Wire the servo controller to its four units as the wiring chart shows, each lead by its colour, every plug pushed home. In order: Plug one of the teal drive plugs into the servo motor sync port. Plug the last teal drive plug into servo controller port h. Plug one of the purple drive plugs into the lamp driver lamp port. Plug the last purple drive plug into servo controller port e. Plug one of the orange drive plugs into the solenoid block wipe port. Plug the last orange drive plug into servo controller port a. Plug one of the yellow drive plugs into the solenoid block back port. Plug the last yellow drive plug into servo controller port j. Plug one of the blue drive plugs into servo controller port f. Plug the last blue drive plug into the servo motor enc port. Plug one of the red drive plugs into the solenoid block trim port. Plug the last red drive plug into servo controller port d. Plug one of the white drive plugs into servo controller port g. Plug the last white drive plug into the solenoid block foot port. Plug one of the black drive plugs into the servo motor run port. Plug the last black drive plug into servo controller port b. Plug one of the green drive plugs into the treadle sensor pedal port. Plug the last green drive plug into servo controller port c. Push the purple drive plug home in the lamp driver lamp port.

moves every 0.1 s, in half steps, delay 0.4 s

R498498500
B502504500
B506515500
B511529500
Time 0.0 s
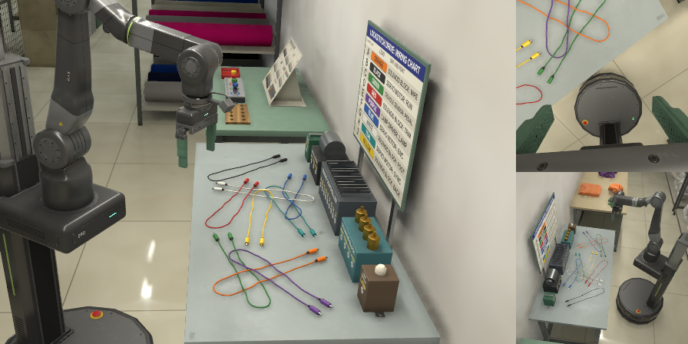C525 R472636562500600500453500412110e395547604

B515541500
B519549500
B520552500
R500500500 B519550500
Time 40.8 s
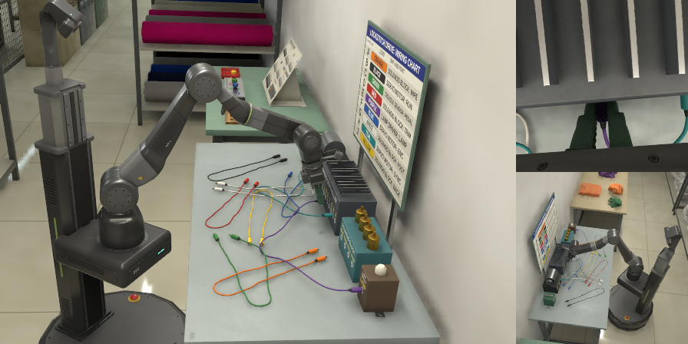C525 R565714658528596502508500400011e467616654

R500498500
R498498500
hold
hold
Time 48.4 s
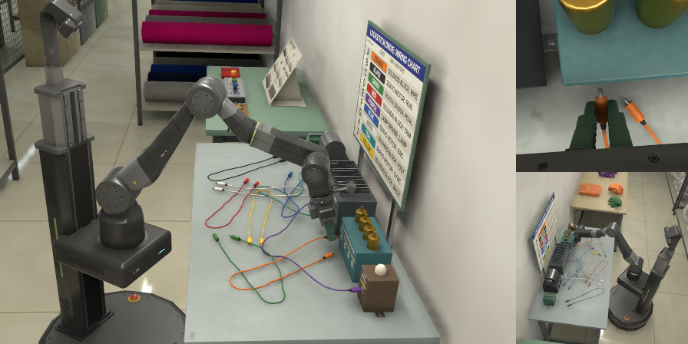C525 R568715603529596502508500400011e471618629

R520498502
R522498502
hold
hold
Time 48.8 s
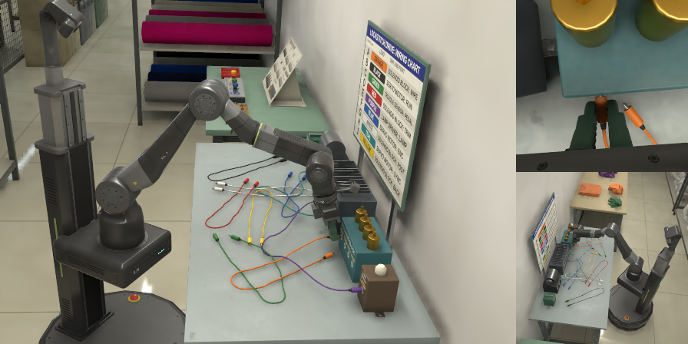C525 R570715603527596502508500400011e473620629

R506498501
R500498500
R498498500
hold
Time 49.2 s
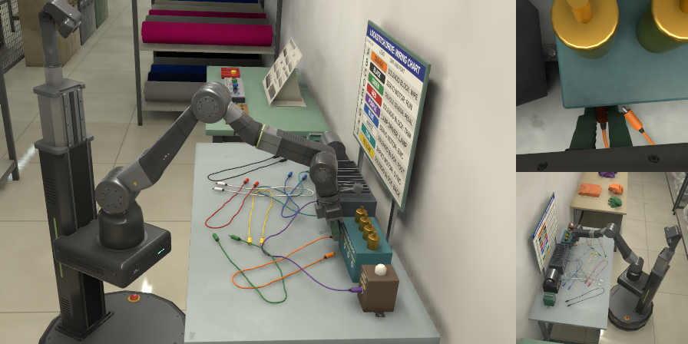C525 R571715603526596502508500400011e475622629

hold
R500498502500500498510
hold
hold
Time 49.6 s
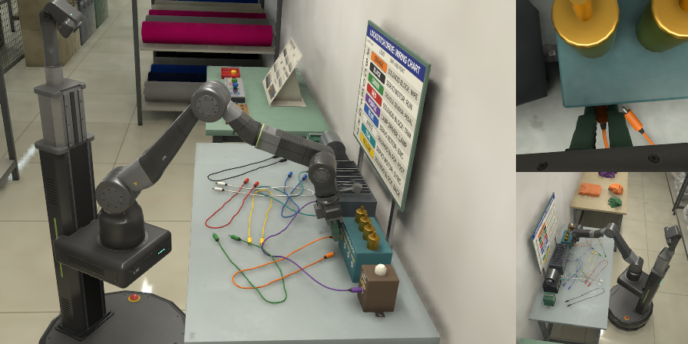C525 R571715603528596502508500400011e474621629

hold
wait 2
R496492498
R492482497
R486472499
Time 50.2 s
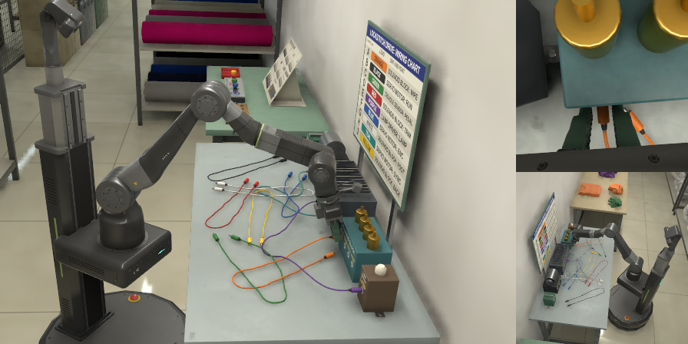C525 R571715603528596502508500400021e474621629

R482466498500498500500
R481466488500490500500
R480474476500478500500
R481488466500472498507
R484502460500470498500
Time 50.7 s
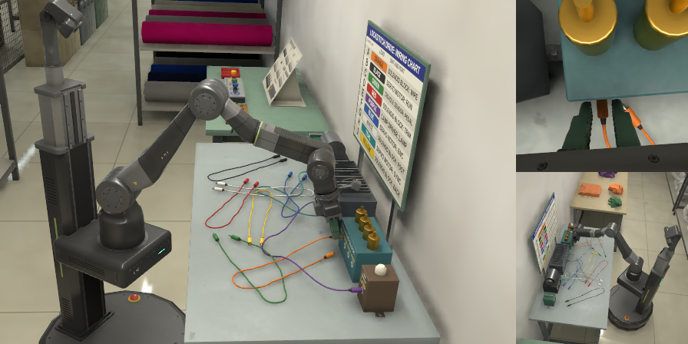C525 R570711603529596502508500400021e472619629

R487510465500474500500
R490512473500486500500
R494508483500494500500
hold
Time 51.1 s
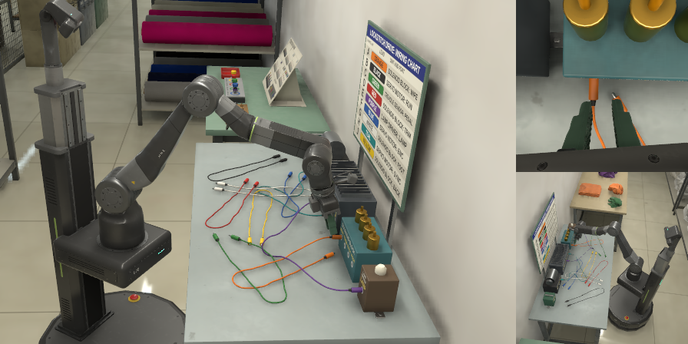C525 R566706598529596506522500402021e469617626

hold
hold
R490504497
R484514495500498498500
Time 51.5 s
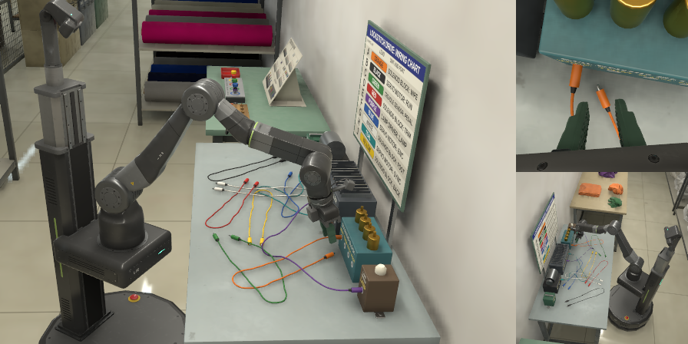C525 R564709592528596510535500406028e469618622

R490532495
R500546500500498498500
R506548503
R508538505
R508528505
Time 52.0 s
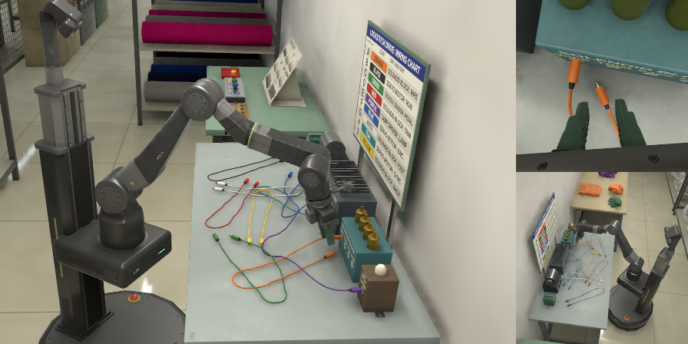C525 R563710591528595510535500406028e469618622

R506520503
R502514502
R500508502500500500472
R500502500
